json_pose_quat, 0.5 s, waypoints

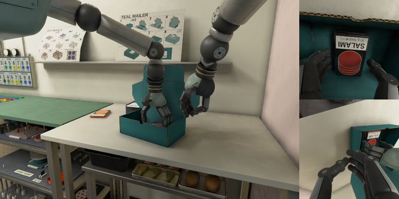R 522 -245 141, 24 35 -90, -9 94 34, 0, tips 0 -9 145, 23 3 146, 0 6 147, -23 2 146. L 557 -69 43, 0 1 -100, -1 100 1, 92, tips 0 56 145, 23 -54 147, 0 -54 147, -23 -54 147. Base. Camera -60 -472 315, 80 56 -21, 57 -82 0
{"right": {"position": [0.522, -0.245, 0.141], "rotation": [0.129, -0.021, 0.976, 0.176], "gripper": 0.000, "thumb": [0.000, -0.009, 0.145], "index": [0.023, 0.003, 0.146], "middle": [0.000, 0.006, 0.147], "ring": [-0.023, 0.002, 0.146]}, "left": {"position": [0.557, -0.069, 0.043], "rotation": [0.001, -0.003, 1.000, 0.003], "gripper": 0.092, "thumb": [0.000, 0.056, 0.145], "index": [0.023, -0.054, 0.147], "middle": [0.000, -0.054, 0.147], "ring": [-0.023, -0.054, 0.147]}, "base": [0.000, 0.000, 0.000]}

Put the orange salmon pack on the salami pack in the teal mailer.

{"right": {"position": [0.522, -0.244, 0.141], "rotation": [0.129, -0.021, 0.976, 0.173], "thumb": [0.000, -0.006, 0.143], "index": [0.023, 0.002, 0.146], "middle": [0.000, 0.002, 0.146]}, "left": {"position": [0.559, -0.056, 0.113], "gripper": 0.062, "thumb": [0.000, 0.043, 0.145], "index": [0.023, -0.036, 0.147], "middle": [0.000, -0.036, 0.147], "ring": [-0.023, -0.036, 0.147]}}
